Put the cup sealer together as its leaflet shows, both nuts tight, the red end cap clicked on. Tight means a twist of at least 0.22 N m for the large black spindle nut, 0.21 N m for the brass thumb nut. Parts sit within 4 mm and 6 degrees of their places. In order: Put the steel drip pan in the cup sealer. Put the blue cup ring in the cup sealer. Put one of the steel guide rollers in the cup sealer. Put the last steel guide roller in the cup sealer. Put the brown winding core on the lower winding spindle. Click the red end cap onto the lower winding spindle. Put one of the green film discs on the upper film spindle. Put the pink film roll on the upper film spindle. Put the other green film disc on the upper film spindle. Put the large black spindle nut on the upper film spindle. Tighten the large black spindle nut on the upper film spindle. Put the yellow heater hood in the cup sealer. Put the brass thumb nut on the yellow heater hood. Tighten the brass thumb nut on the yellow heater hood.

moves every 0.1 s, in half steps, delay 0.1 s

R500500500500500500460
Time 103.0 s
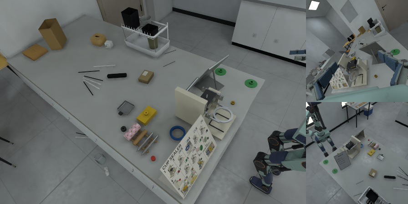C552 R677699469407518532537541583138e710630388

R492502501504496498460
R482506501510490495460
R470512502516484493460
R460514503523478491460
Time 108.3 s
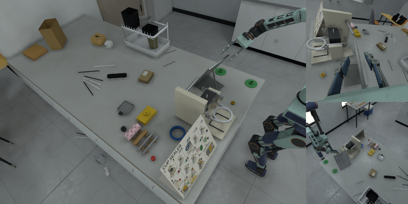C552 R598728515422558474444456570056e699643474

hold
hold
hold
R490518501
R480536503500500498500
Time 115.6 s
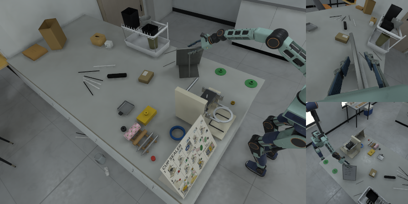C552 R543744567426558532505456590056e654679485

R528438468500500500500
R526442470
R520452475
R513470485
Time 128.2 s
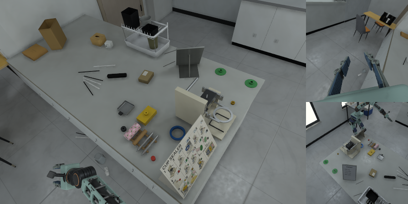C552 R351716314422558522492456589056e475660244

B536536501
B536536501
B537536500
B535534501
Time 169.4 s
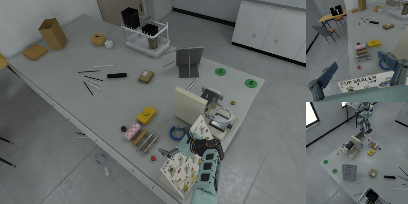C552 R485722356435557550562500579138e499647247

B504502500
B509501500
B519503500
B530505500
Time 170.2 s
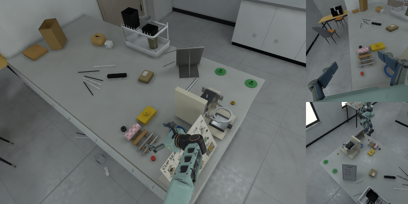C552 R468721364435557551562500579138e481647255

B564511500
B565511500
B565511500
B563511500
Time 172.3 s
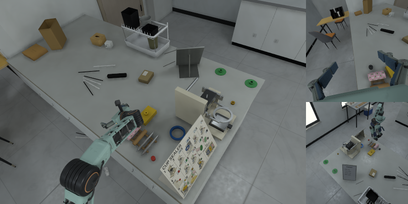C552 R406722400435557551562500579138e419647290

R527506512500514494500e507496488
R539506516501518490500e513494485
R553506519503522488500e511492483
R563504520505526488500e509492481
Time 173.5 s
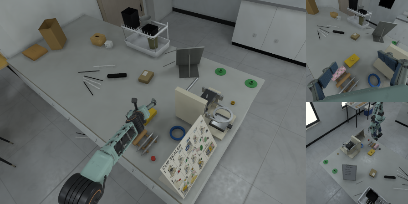C552 R452717409499559581592469524138e425642277

R614418477526546474500e500486464
R604406469530546474500e498488466
R584408467531544480500e500492472
R556422475536542494500e509498485
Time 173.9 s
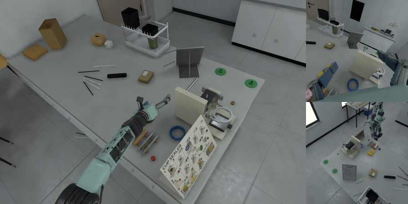C552 R479697404542536583584449480138e425639269

R531444486541542511500e520506499
R523474487541544523500e529514512
R525502482536548532500e535522524
R523522477528548536500e532524532
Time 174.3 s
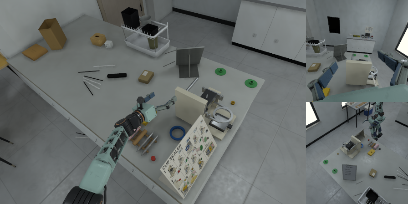C552 R485688400563520575576465446138e429640267

R511534479518546535500e524524538
R497540482508540533500e514522539
R487544483500534530500e508520537
R479548483496528528500
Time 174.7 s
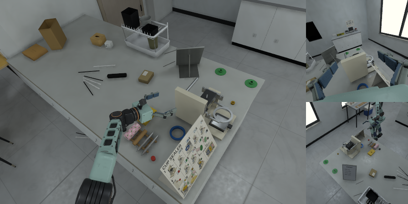C552 R488695395580532552556495417138e434644275

R473548482494524526500
R469544482492520524500
R471538486491516519500
R477528489493512516500
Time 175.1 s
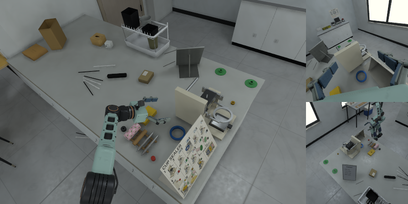C552 R482704392580547538543500410138e434648281

R481522491495508512500
R488512493497504508500
hold
R500500500
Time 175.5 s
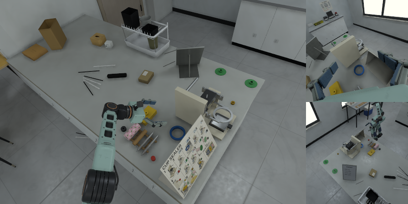C552 R478709389577555531536500407138e434649283

hold
hold
R506524506
R511552515
R515578521
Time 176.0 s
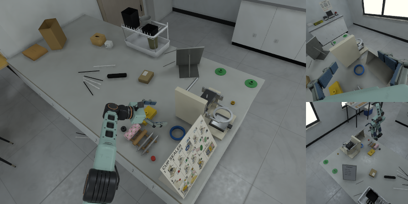C552 R479712390577555531536500407138e435650284

R519590523e528544540
R519596523e529550544
R521596523e525552544
R520596525e521554543
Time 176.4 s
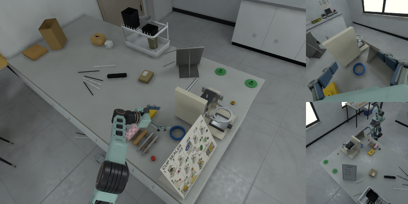C552 R483732395578556530536500407138e440659293

R518596525500500500500e519558543
R519596523e517560541
R521598523e516562539
R521598523e514566537
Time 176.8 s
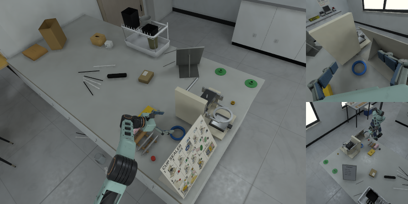C552 R487754401578556529535500407138e445672303

R519598523
R521596523
R518596525
R519594523
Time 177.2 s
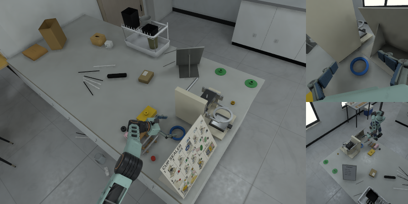C552 R492775406578556529535500406138e446687311

R517586521500498498500
R515566517
R509544513
R506518506
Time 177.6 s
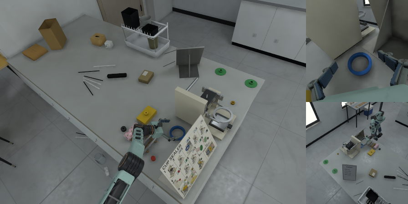C552 R495792410578555529536499407138e445703317

hold
R500498500
hold
R500500500
hold
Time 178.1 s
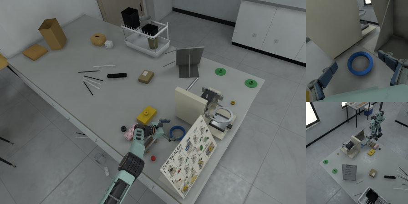C552 R496794411578555530536499407138e445705318

hold
R512520503
R526542506502500502500
R530556508e508556504
R525554510
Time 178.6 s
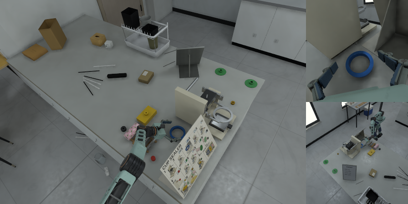C552 R498798411578556530536500407138e445709319

R518544507
R512530507
R506514502
R502506500
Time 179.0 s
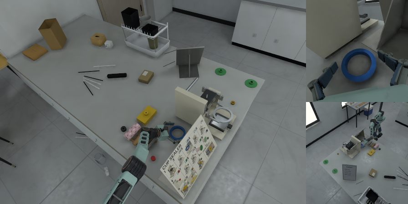C552 R503808413577556530536500407138e445719320

hold
R500500500500500500462
hold
hold
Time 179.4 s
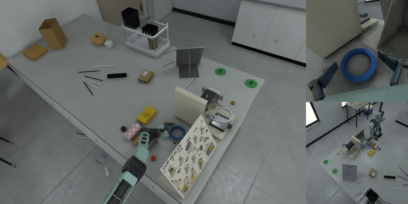C552 R503809413577556530536500407134e445720320

hold
hold
hold
hold
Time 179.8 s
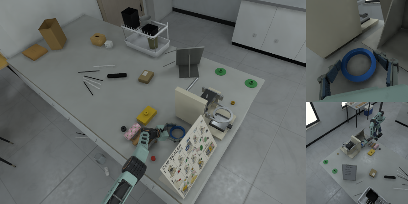C552 R503809413577556530536500407115e445720320

hold
R500474500
R500446500500498500500
R498420500
R492410499500496500500
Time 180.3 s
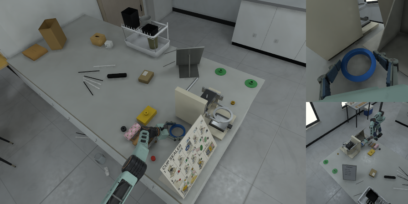C552 R503801413577555531537501407115e446715319

R486404501500492500500
R480400501500490500500
R478398501498490500500e508422468
R478398501498488500500
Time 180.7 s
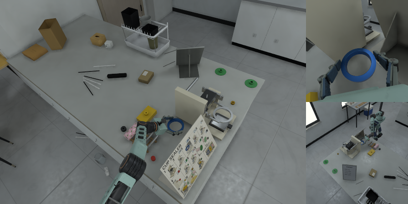C552 R500783413575555536542501409115e448698314

R482400499500488500500
R484398499500488500500
R484398495500488502500
R486400493500488500500
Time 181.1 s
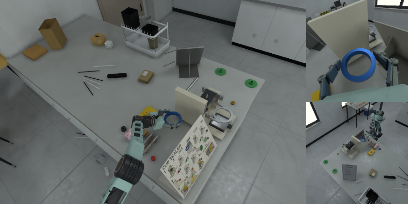C552 R495758413571556543552500414115e449681306

R489398491500486500500e499440450
R493400490500486500500
R499402488500486500500
R505410486500484500500
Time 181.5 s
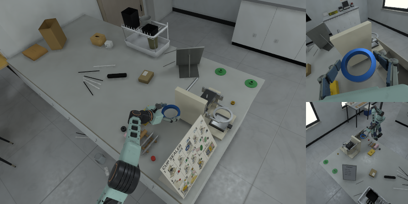C552 R493736411566556550560500420115e448667295

R515436491500486500500
R520464493500488500500
R514486499500492500500
hold
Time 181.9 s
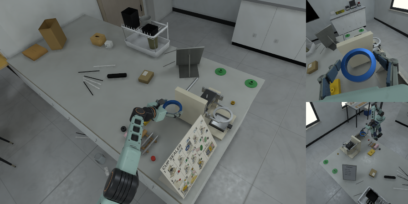C552 R496724409561556557568500427115e448660286

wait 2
R500498498
hold
B497500500
B490498501
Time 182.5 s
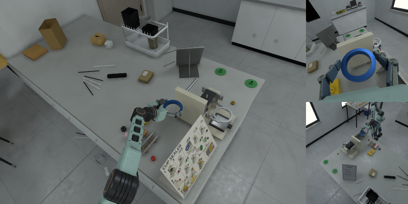C552 R496724409560556557569500427115e448659285

B480497502
B469495503
B459494504
B451493504
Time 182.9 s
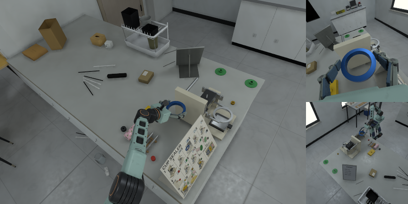C552 R502724405560556557569500428115e455659281

R502500498 B445492505
B440490506
B436490506
B435490506
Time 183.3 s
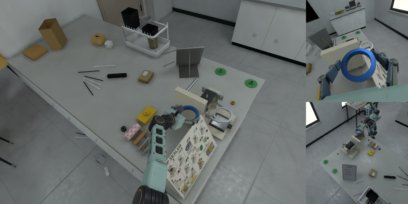C552 R520724395559556558570500429115e475659270

B435490506
B437490506
B441491506
B446492505
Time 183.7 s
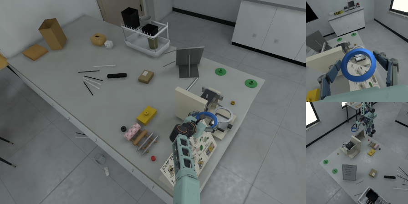C552 R542724382558556559571500430115e500659257

B454493504
B462494503
B471495503
B481497502
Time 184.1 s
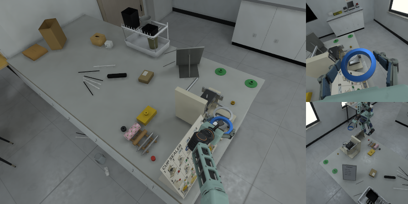C552 R559724373557556560572500431115e518659247

B491499501
B495498503
B491494509
B481488516
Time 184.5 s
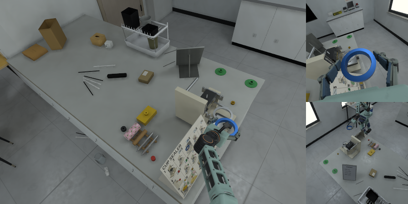C552 R563724371557556561573500432115e523659245

B472483523
B464478529
B459474535
B453470540
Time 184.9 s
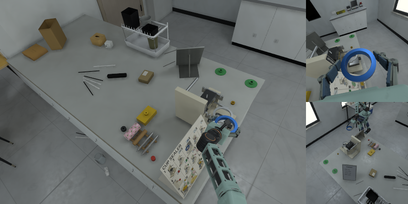C552 R564724376553556564577500436115e532659247

B449467544
B446465546
B445463548
B444463549
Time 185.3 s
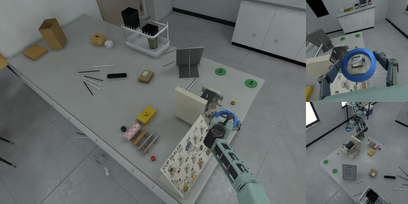C552 R566724385544556570585500447115e551659253

B445464547
B446465546
B450467543
B455471539
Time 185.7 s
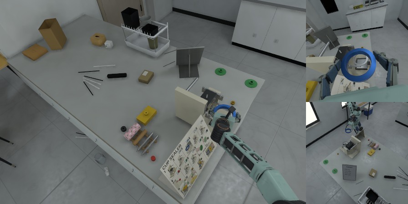C552 R567724395533556576592500460115e571659262

B461475534
B466479529
B474483523
B482489516
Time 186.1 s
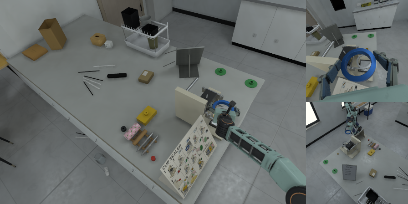C552 R566724402525556579595500470115e585659271

B490494508
hold
hold
hold
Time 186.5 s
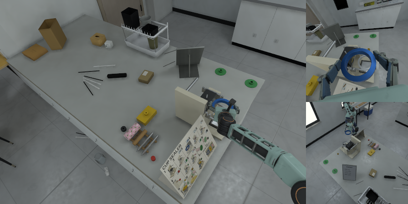C552 R566724405522556580596500473115e589659274

hold
hold
R524504502500498500500
R546514507500494500500
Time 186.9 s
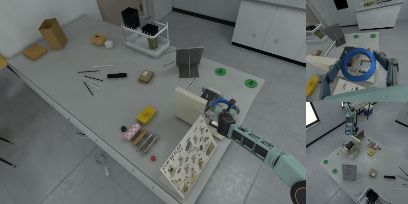C552 R566724404522556580596500473115e589659274

R559534520500486500500
R556554534500480500500
R547568543500478500500
R537574546502478500500
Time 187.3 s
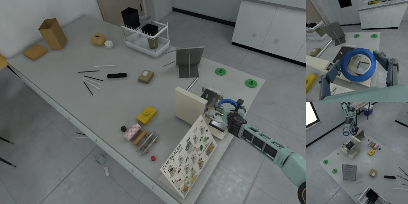C552 R577731409515556581598500482115e596663274

R529578544502478500500e540570533
R525584542500476500500
R522586539500476500500
R512582539502478500500
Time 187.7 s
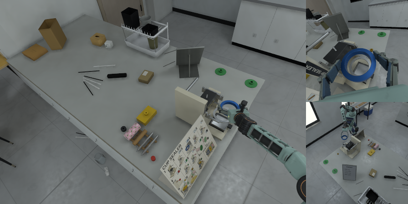C552 R584749419501556583600500499115e604678281

R496578536502486500500
R482568531502494500500
R476550525500498500500
R477532517
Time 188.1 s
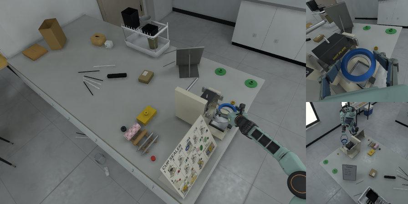C552 R584766426491555583599500510115e606693288

R488516507
hold
R500498500
R500498500
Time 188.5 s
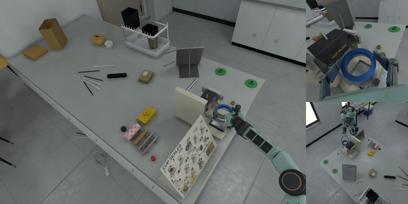C552 R581770428491555583599500511115e603698291

hold
hold
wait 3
R500508500502500500500
R502518500
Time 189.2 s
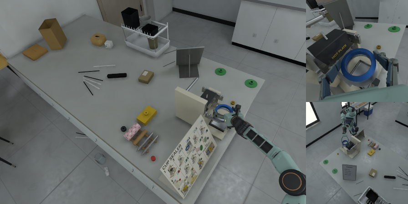C552 R581770429491555583599500511115e603698291

R500524502
R500522500
R500518500
R500516500
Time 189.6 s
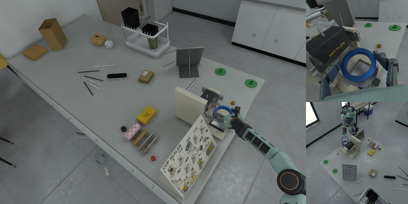C552 R581775429491555583599500511115e602700292

R500510500
hold
hold
hold
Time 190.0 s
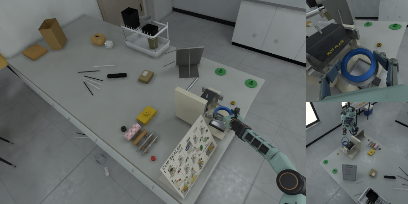C552 R582777429491555583599500511115e603702292

hold
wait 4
R500500500500500500523
hold
hold
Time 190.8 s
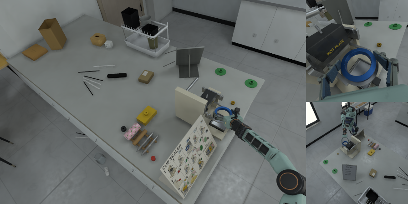C552 R582777429491555583599501511117e603702292

hold
hold
hold
R501490490
